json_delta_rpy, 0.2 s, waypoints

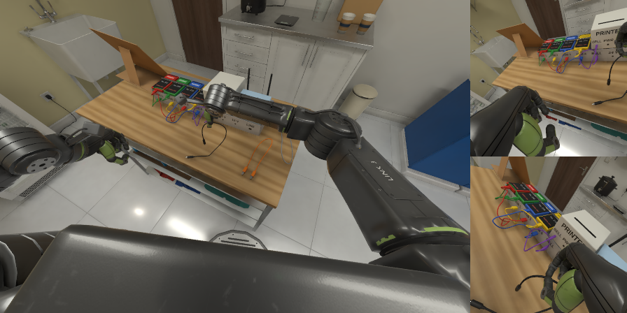R 539 172 140, -4 18 -98, 98 19 0, 0, tips 17 38 106, 19 51 108, 7 45 63, -10 42 57, -22 42 51. L 323 375 195, 10 -23 -97, -90 -43 1, 9, tips 18 -30 106, 18 -64 108, 6 -43 74, -10 -40 67, -21 -39 59. Base. Head 7 57. Camera 92 12 603, 54 6 -84, 12 -99 0

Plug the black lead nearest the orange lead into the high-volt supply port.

{"right": {"position": {"x": -3.5, "y": -3.5, "z": 37.7}, "rotation": {"roll": -0.1, "pitch": 0.1, "yaw": 3.5}, "grip": 0.01, "thumb": {"thumb_x": 1.0, "thumb_y": 5.1, "thumb_z": -2.3}, "index": {"index_x": 1.0, "index_y": -5.1, "index_z": -3.3}, "middle": {"middle_x": 0.0, "middle_y": 0.0, "middle_z": -0.5}, "ring": {"ring_x": -0.1, "ring_y": 0.1, "ring_z": 0.1}, "little": {"little_x": 0.7, "little_y": -0.8, "little_z": 0.6}}, "left": {"position": {"x": 0.2, "y": 0.3, "z": -0.3}, "thumb": {"thumb_x": 0.0, "thumb_y": -0.1, "thumb_z": 0.0}, "index": {"index_x": -0.2, "index_y": -0.4, "index_z": -0.2}, "middle": {"middle_x": 0.0, "middle_y": -0.1, "middle_z": 0.2}, "ring": {"ring_x": -0.1, "ring_y": -0.2, "ring_z": -0.6}, "little": {"little_x": 0.7, "little_y": 0.1, "little_z": -0.5}}}
